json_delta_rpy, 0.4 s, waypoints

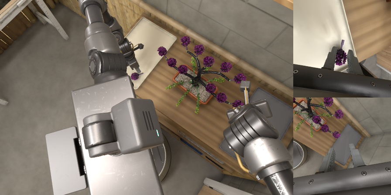R 479 8 1293, 47 28 -84, 88 -6 48, 36. L 185 463 818, 23 -27 -94, 9 -95 30, 26. Base. Camera 136 -67 1983, 4 28 -96, 96 -27 -4

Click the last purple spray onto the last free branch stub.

{"right": {"position": {"x": 0.5, "y": -0.2, "z": -0.1}}, "left": {"position": {"x": 2.7, "y": -1.9, "z": -5.2}, "rotation": {"roll": 0.1, "pitch": -0.2, "yaw": 0.2}}}
